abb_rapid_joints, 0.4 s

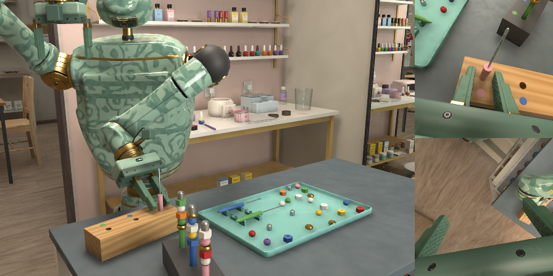R joints 144 23 -93 95 -93 125 -149, 403 -74 389, 0 0 -100, 0 100 0, 110. L joints 111 13 -127 101 96 -115 1, 559 183 65, 52 59 -62, 75 -66 0, 26. Torso joints 262. Base. Camera 1378 374 410, -97 -9 -23, -9 100 -1
T_ROB_R: MoveAbsJ [143.6,23.3,-92.6,95.1,-93.2,125.2,-149.3], vmax, fine, tool0;
T_ROB_R: g_MoveTo 110.0;
T_ROB_L: MoveAbsJ [110.7,13.3,-127.1,101.2,96.0,-114.5,0.8], vmax, fine, tool0;
T_ROB_L: g_MoveTo 26.3;
Set_torso [262.1];
Set_base [0.0,0.0,0.0];

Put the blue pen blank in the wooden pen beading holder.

T_ROB_R: MoveAbsJ [143.6,23.3,-92.5,95.1,-93.2,125.2,-149.2], vmax, fine, tool0;
T_ROB_L: MoveAbsJ [117.0,11.2,-125.6,105.3,104.5,-117.7,3.8], vmax, fine, tool0;
Set_base [-0.2,0.0,0.0];
